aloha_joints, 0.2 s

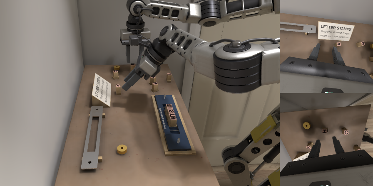R joints 69 15 -49 47 -133 99 91, 603 -202 69, 2 -6 -100, -94 -35 0, 40. L joints 76 12 -90 79 -141 73 78, 595 16 75, 63 3 -77, 5 -100 0, 40. Torso joints 386. Base. Camera 473 725 468, 10 -85 -51, -99 -13 2
[1.330, 0.218, -1.574, 1.387, -2.465, 1.279, 1.364, 0.37, 1.198, 0.253, -0.861, 0.822, -2.315, 1.724, 1.580, 0.37, 0.386, 0.000, 0.000, 0.000]

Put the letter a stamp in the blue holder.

[1.331, -0.012, -1.552, 1.059, -2.461, 1.322, 1.417, 0.37, 1.231, 0.237, -0.824, 0.692, -2.309, 1.693, 1.673, 0.37, 0.386, 0.000, 0.000, 0.000]
